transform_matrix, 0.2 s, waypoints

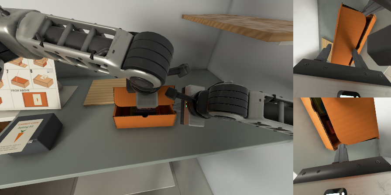R 432 -73 87, 63 27 -73, 76 -2 64, 0. L 412 43 162, 63 10 -77, -76 -12 -64, 66. Base. Head 6 40. Camera 123 9 388, 76 7 -64, 10 -100 0
right matrix: -0.158 0.764 0.626 0.432 0.963 -0.022 0.270 -0.073 0.220 0.645 -0.732 0.087; gripper: 0.000
left matrix: 0.161 -0.757 0.634 0.412 -0.987 -0.123 0.104 0.043 -0.001 -0.642 -0.767 0.162; gripper: 0.066
base: 0.000 0.000 0.000
head: 0.098 0.698

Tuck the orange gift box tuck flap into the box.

right matrix: -0.151 0.777 0.611 0.433 0.966 -0.014 0.257 -0.075 0.208 0.629 -0.749 0.076
left matrix: 0.161 -0.757 0.634 0.415 -0.987 -0.123 0.104 0.043 -0.001 -0.642 -0.767 0.144; gripper: 0.052
